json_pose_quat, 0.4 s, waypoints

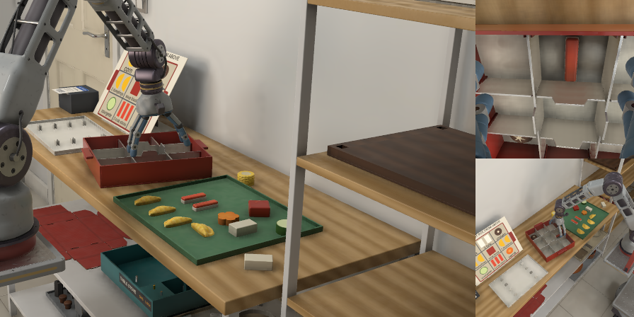R 821 256 92, 12 -3 -99, -97 22 -12, 126, tips 18 -74 147, 18 74 147, -18 74 146, -18 -74 146. Base. Camera -50 -1326 657, 55 77 -31, 82 -57 4
{"arm": {"position": [0.821, 0.256, 0.092], "rotation": [0.037, -0.621, 0.781, -0.048], "gripper": 0.126, "thumb": [0.018, -0.074, 0.147], "index": [0.018, 0.074, 0.147], "middle": [-0.018, 0.074, 0.146], "ring": [-0.018, -0.074, 0.146]}, "base": [0.000, 0.000, 0.000]}

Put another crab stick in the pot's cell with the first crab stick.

{"arm": {"position": [0.844, 0.252, 0.105], "rotation": [0.103, -0.609, 0.775, -0.132], "middle": [-0.018, 0.074, 0.147]}}
